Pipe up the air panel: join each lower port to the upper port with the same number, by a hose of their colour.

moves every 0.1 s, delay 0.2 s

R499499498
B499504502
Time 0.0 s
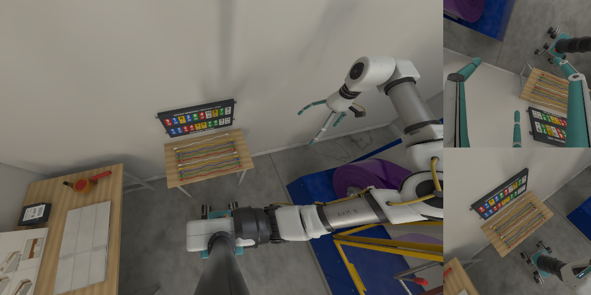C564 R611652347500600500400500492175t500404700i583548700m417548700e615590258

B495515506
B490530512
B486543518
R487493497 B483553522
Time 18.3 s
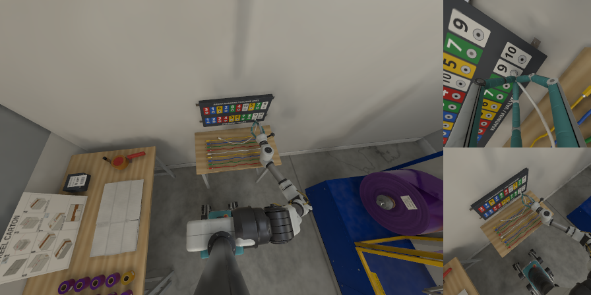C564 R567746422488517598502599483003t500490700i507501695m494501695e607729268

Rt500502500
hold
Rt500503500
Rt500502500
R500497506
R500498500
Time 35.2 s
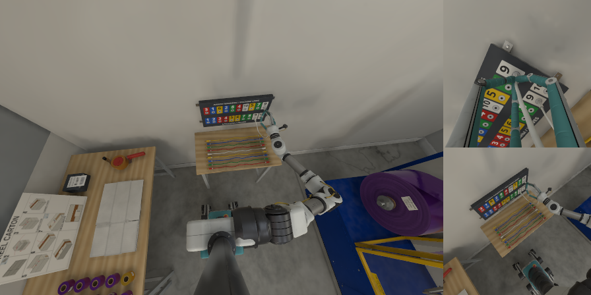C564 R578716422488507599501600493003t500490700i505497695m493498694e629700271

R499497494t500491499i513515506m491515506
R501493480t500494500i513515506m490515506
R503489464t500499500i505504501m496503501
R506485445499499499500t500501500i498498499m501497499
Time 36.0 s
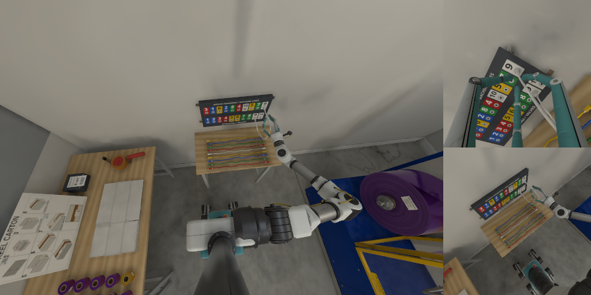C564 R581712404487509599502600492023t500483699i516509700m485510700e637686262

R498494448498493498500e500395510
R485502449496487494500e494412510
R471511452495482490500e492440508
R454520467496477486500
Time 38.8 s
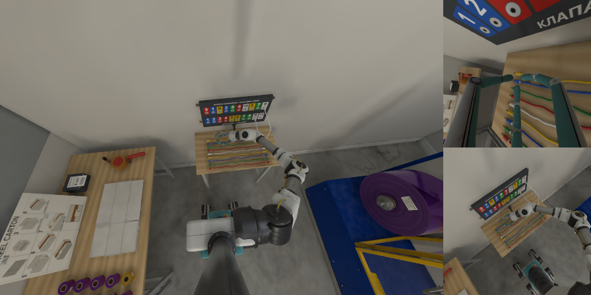C564 R491765398429565528561576478022t500483699i515508699m485508699e601704309

hold
R497504500
hold
hold
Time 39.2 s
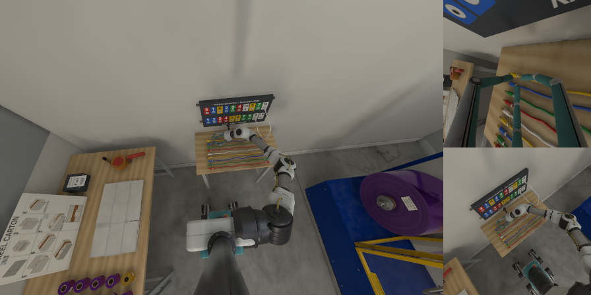C564 R485775401430568522565573479022t500483699i515508699m485508699e589708314

hold
R499499499
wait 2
R488501500500499500500
R478504502500498500500
R467506503500497500500
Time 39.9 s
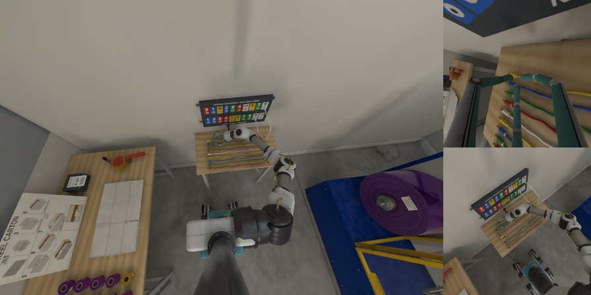C564 R485775401431568522565573479022t500483699i515508699m485508699e588708315

R465509503500497500500
R471513502501497500500
R479516501
R488513503
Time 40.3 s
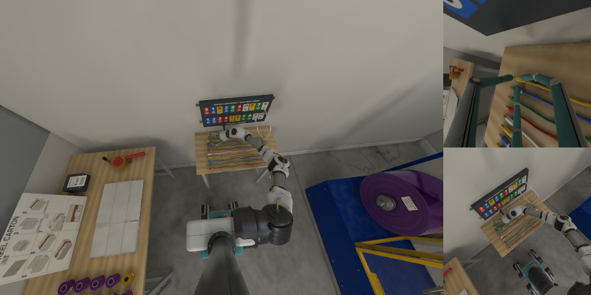C564 R475777402430568520565573481022t500483699i515508699m485508699e581710317

R494507505500500500500
R497502507
R501500507
R510500505
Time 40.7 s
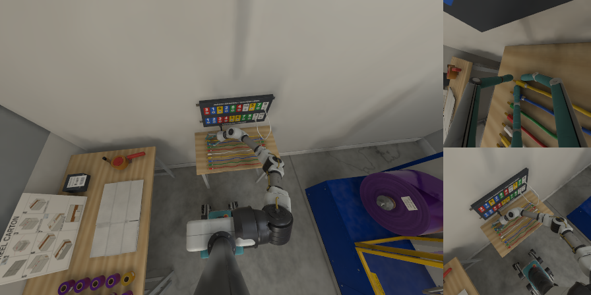C564 R472782403429568519566573482021t500483699i515508699m485508699e574712318

R520501503
R527502500
R525504498
R517505498
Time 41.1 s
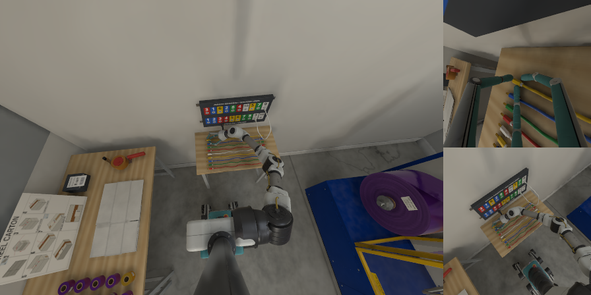C564 R476782405429568519566573482021t500483699i515508699m485508699e574712319

R508505498
hold
R501503499i500503500m500503500
Ri500505501m501505501
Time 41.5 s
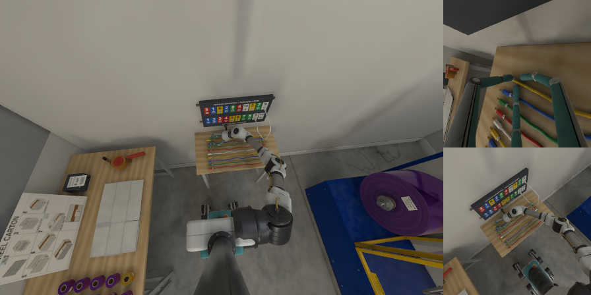C564 R481784405429568519565573482020t500483699i514505699m485505699e577713317

Rm501506501
Ri501506502
Ri501507502m501507501
Rt500509500i474489489m526489489
hold
R499500499i480490490m520491491
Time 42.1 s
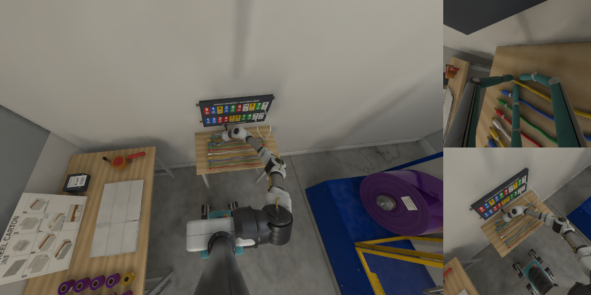C564 R481784405429568519565574482019t500483699i514505699m485505699e577713317

hold
hold
hold
hold
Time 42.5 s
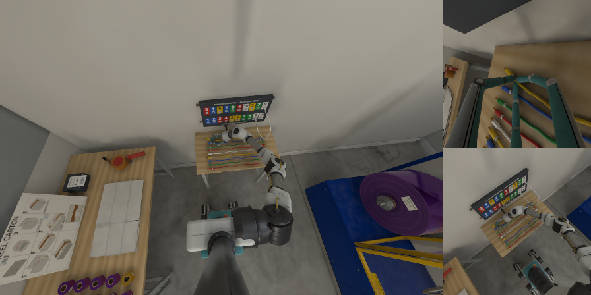C564 R481785405429568519566573482004t500488700i506501696m493500696e577713317

hold
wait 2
R502488496
R505477493
R508467493
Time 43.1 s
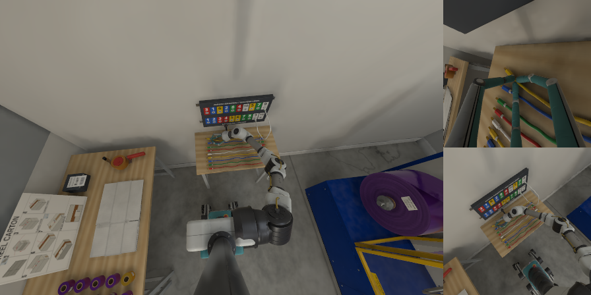C564 R481784405429568519566573482004t500488700i506501696m493500696e577713317

R509466494
R506475496
hold
hold
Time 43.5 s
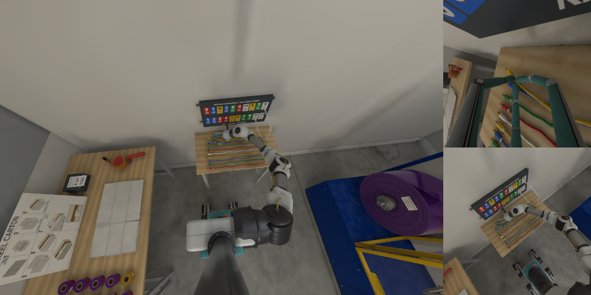C564 R483776403429568519566573482004t500488700i506500696m493500696e584709316

hold
hold
R501493490501503502500
R502488480502506505500
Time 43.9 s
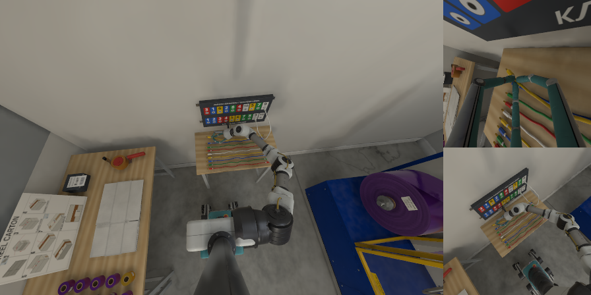C564 R484773403429568519566573482004t500488700i506500696m493500696e585708316

R506482468504510512500
R508478460505513518500
R512477460506517523500
R515477463506520525500
